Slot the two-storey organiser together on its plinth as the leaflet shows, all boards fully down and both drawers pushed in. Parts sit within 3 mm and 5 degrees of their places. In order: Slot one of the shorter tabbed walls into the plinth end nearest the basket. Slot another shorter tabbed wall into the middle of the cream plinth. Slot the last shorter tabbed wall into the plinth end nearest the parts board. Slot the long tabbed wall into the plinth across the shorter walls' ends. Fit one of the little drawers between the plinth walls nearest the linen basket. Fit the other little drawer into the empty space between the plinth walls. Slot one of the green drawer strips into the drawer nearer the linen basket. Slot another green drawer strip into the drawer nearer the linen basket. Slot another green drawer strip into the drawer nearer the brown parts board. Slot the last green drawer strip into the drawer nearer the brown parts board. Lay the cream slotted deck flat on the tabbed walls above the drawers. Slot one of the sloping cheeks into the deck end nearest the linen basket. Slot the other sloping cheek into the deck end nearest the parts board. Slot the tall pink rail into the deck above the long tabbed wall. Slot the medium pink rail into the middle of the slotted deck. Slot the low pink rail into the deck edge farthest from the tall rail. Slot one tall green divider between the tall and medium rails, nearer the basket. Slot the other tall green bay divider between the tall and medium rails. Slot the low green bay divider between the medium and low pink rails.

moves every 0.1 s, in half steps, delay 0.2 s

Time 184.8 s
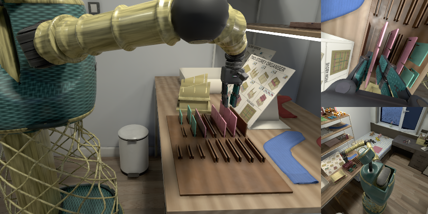C522 R574585478500600499400500496022e520499374

R499518502
R499534502e506522502
R499540502
R500536500
R500522500
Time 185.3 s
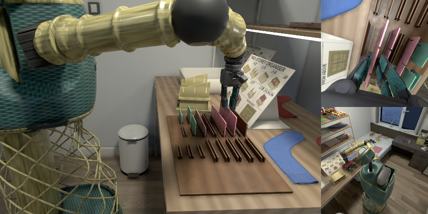C522 R574589478500600499400500496022e520501374

hold
hold
R499498502500500500478
hold
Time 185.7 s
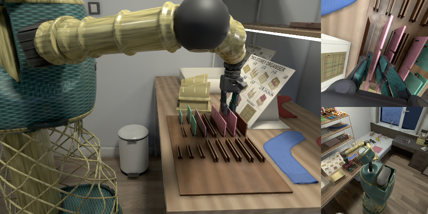C522 R574594478500600499400500496022e521504375

hold
hold
hold
hold
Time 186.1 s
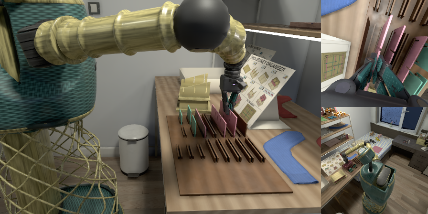C522 R574594478500600499400500496003e521504375

R500482500
R500460500
R499438502500502500500
R498424506
R497410516500504500500
